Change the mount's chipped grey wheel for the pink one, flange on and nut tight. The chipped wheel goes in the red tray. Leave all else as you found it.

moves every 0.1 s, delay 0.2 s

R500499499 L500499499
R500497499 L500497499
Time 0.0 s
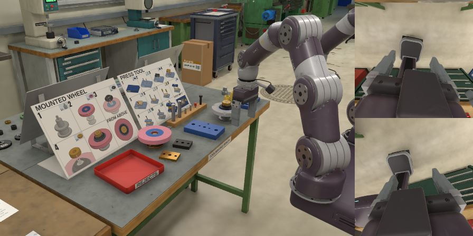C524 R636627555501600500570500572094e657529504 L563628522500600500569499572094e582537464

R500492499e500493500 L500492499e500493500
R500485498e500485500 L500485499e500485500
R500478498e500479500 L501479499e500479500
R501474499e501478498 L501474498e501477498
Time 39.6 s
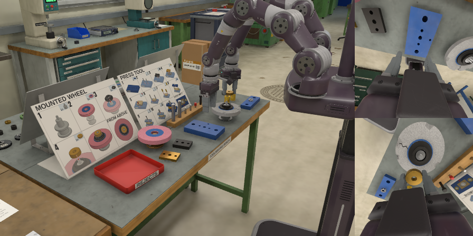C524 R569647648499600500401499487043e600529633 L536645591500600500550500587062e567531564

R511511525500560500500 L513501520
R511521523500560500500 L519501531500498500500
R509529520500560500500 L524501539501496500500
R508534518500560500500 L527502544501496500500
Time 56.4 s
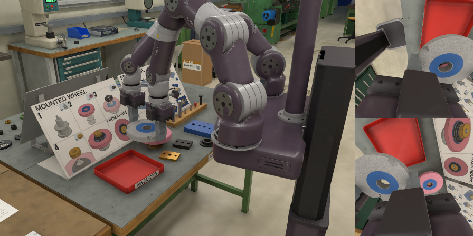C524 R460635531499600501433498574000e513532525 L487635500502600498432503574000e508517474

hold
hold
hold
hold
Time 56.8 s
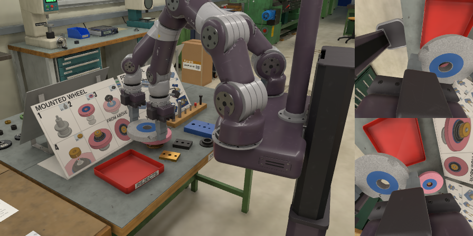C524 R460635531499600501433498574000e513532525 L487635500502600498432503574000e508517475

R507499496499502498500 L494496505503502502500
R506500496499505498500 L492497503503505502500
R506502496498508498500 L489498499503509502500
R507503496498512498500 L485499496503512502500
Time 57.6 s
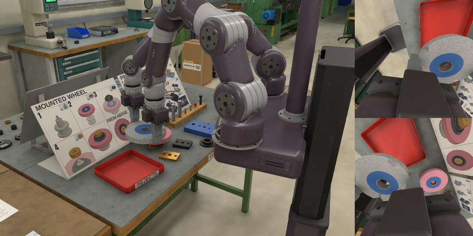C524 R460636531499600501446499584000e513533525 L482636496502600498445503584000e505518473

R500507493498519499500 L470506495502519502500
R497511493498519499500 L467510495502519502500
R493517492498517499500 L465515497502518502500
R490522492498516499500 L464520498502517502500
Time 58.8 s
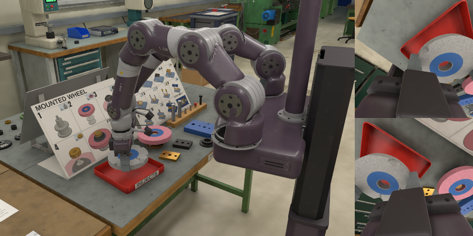C524 R454661529501600502497498600000e504555524 L455661487502600499497501600000e482542471

hold
hold
R501500496 L498498508
R501503498 L498501510
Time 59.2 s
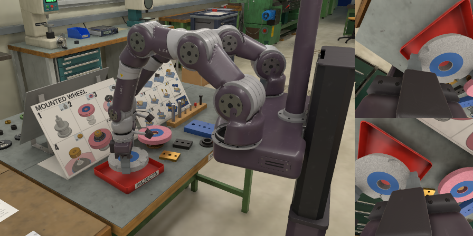C524 R454662529501600502497498600000e504556524 L456662487501600499497502600000e482542471

R500509499 L498507511
R500513499 L498512511
R500518498 L498517510
R500520497 L498518509
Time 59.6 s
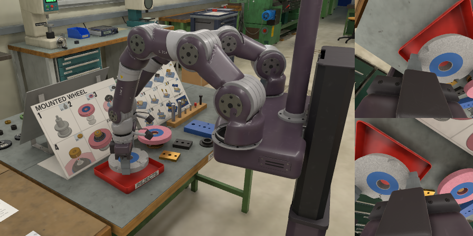C524 R454666531501600502497498600000e503560525 L455665488501600498497502600000e481546473

R501518495 L499516507
R501513495 L499512507
R501507494 L499506506
R501503495 L499501507
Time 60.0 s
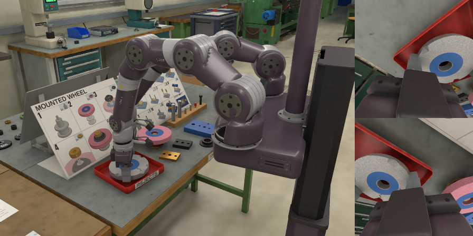C524 R454673532501600501497499600000e502566526 L455673489501600498497502600000e480552474

R501500495 L498499506
hold
R501498494
hold
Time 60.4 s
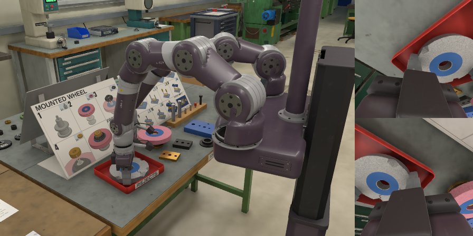C524 R454676532500600502497498600000e502568526 L455675489501600499497501600000e479554474

hold
R501498496 L499499505
R501498498 L499499503
R501495501 L499497500
R501491503 L499493497
R500482504 L500483496
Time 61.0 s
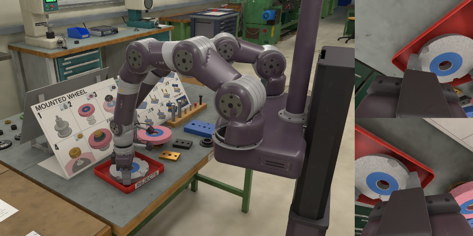C524 R454676532500600501497499600000e502568526 L455675489501600499497501600000e479554474

R501474504 L502473496
R502467503 L502467498
R503464504 L503465502
R505470512 L506471511
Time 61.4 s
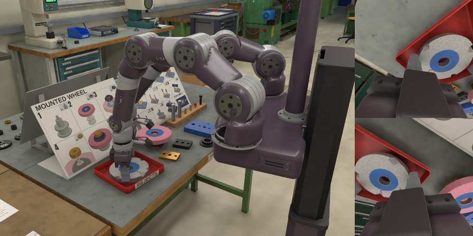C524 R454668533500600500497500600000e503560528 L455668488500600501497499600000e481545472

R509479522 L510479521500499500500
R513489533500499500500 L514489533499498499500
R516496541500498500500 L518496541499498499500
R517500545 L520500545500498500500
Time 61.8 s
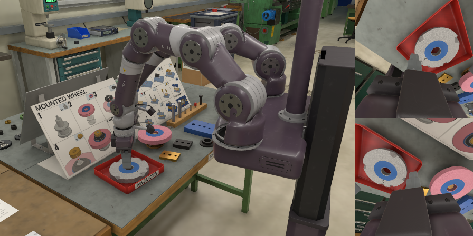C524 R456658538500600500497500600000e505552530 L456657492499600501497499600000e485539473

R517501546501498500500 L520500545
R517500546501498500500 L521501544501498500500
R517500546 L520501543
R517500547501499500500 L520501543501498500500
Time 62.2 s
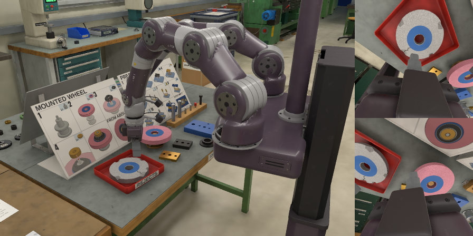C524 R462658556500600500495500600000e508550541 L464657510500600499494501600000e491541483

R517501547501498500500 L520500543
R516500544 L519501540501499500500
R515500539500498500500 L517501537501499500500
R511500528 L513500528501498500500
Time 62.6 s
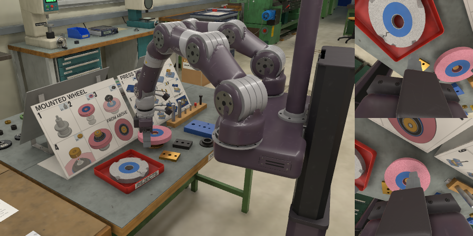C524 R469658575500600500492500600000e512551553 L472657528500600500491500600000e498546493

R507499518 L509500518
R504499507 L504500507
hold
R501499499501500499500
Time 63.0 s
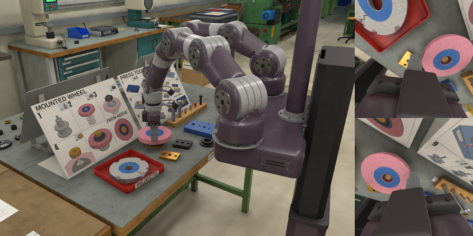C524 R473659589500600499490501600000e516553561 L477658542500600500489500599000e503551499

hold
hold
hold
R500498498
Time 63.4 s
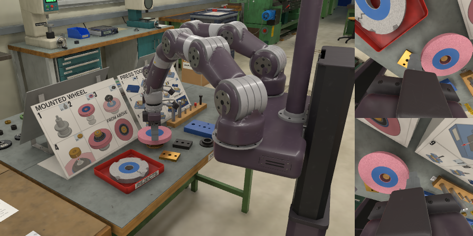C524 R474659589501600500490500600000e516554561 L477658542500600501489499599000e503551499

R500498497
R500498496
R500498497
hold
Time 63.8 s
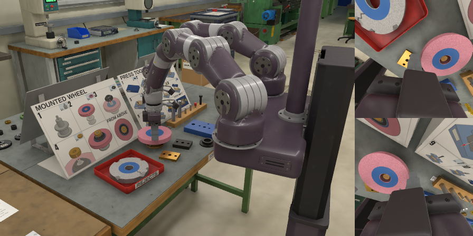C524 R473659589501600500490500600000e516553561 L477658542500600501490499599000e503551499

hold
hold
R501501500500499501500 L500501500
R502505500 L500503501499500500500
R503511501 L500509502
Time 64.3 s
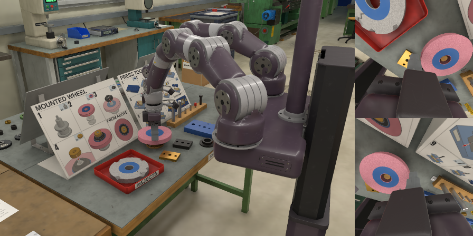C524 R473659589500600500490500599000e516553561 L477658542500600501490499599000e503551499

R502515501 L500514504
R502516498 L500515505
R502514494 L500514505
R502509491 L500509506
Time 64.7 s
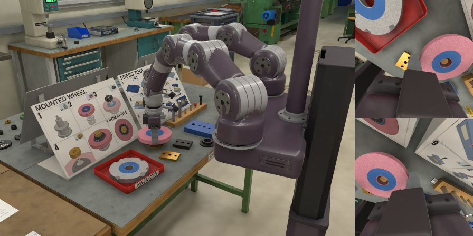C524 R474665590500600500489500599000e515558562 L477663544500600499490501599000e502557501

R501503490 L500503507
R501499491 L500500506
R502499492500500500500 L500499506
hold
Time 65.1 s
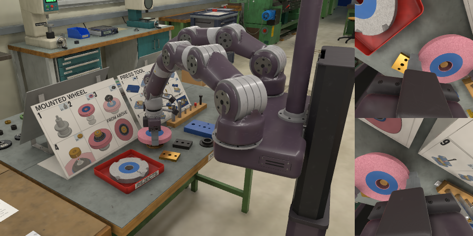C524 R474667587500600500490500599000e515559561 L477666545501600498490502599000e502561502

L499498506
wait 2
R502498493 L499495506
R502493493 L499491506
R502485493 L499482506
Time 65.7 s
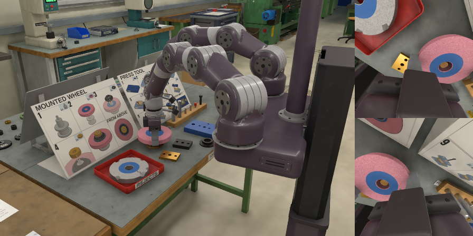C524 R474667587499600502489498599000e515558560 L477666545501600497489503599000e503562502

R503477492 L499473506
R503471491 L500467505
R503467491 L500463505
R502466491 L499462505
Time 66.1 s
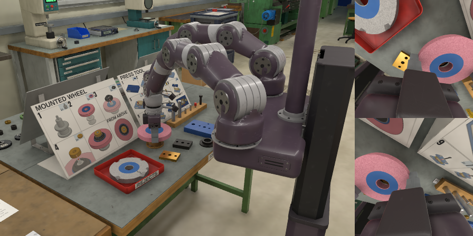C524 R474661587499600502489498599000e516551559 L477660546501600497489503599000e503555501

R501468489498499499500 L499463503503499501500
R498472481498496499500 L500467496503496501500
R497476472498493499500 L502472487503493501500
R494482461498490499500 L504477478503490500500
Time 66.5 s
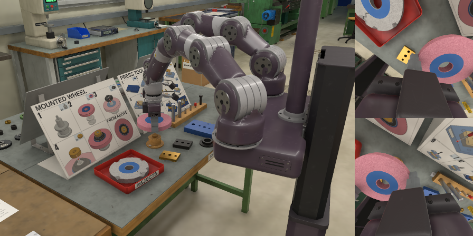C524 R474648586499600502488498599000e518542556 L478647544500600497488503599000e505544498

R492486453498487499500 L505482471503488500500
R491490447498485499500 L505485467503486501500
R491491445497484499500 L505486465502485501500
R491491444497484499500 L505486466502484501500
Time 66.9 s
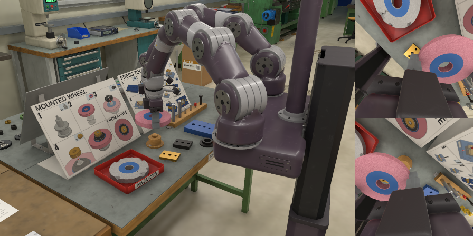C524 R470641573499600503473497596000e517536547 L480641532501600498473502596000e506532491

R492491443498484499500 L505487466502484501500
R493492443498484499500 L504487467503485501500
R494492444497485499500 L503487468503485501500
R495493449497487499500 L502488473502486501500
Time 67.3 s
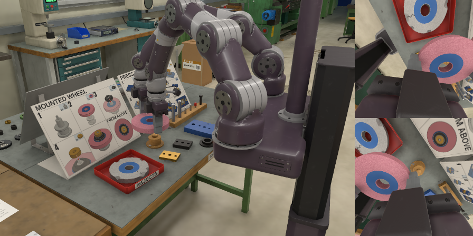C524 R465638555499600503454497589000e515533538 L483638518501600498455503589000e507525484

R497494456498488499500 L500489479502488501500
R500496467498491499500 L499491487502492502500
R503497476497495499500 L497493495503495502500
R505498486497498498500 L496494502
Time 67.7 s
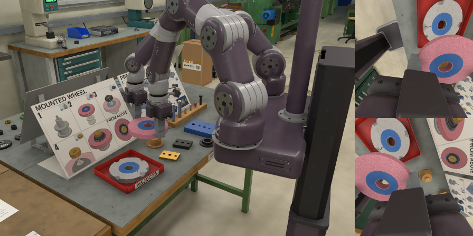C524 R461635537498600503438497578000e514532528 L486635503502600498438503578000e508518476

L496495506
hold
hold
L495495507
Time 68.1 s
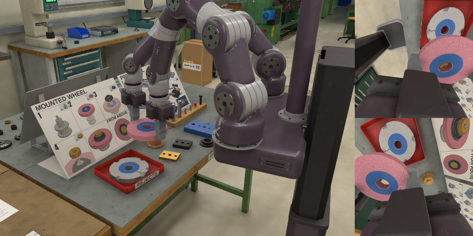C524 R460635532498600502434497575000e514532526 L486634500502600498434503575000e508517474

B499496500
B496489500
R507499495 B493480500
B490471500
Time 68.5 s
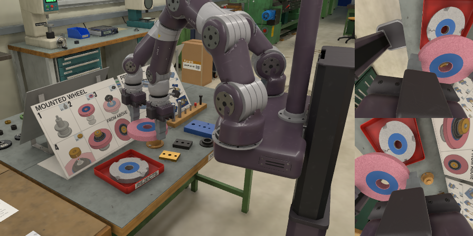C524 R461635533499600502434498575000e515532527 L487635501502600498434503575000e510517476

B488464499
B485456499
B483450500
B481444500
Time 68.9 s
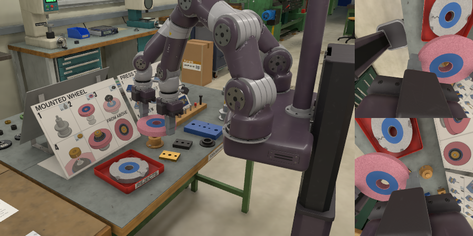C524 R470635543498600502435497576000e522532535 L496634511502600498435503576000e517517483

B480440499
B478436499
B477432500
B477430500
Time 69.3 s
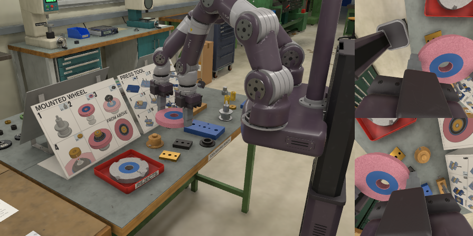C524 R487635561498600502435497576000e538532552 L513635529502600498435503576000e533517501

B477430499
B476431499
B476432499
B478436499
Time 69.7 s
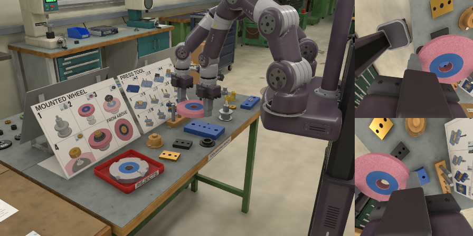C524 R511635587498600502435498576000e564532580 L537635555502600497435503576000e558517529

B479438500
B481442500
B483448500
B485456499
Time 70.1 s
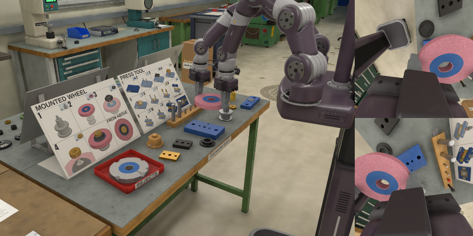C524 R529635607498600502435498576000e583532600 L555634575502600497435503576000e577517549

B487462499
B490470500
B492478500
B495486500
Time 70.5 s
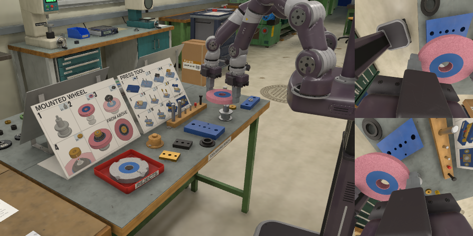C524 R541635620498600501435498576000e595532613 L567634588502600497435503576000e589517561

hold
hold
hold
hold
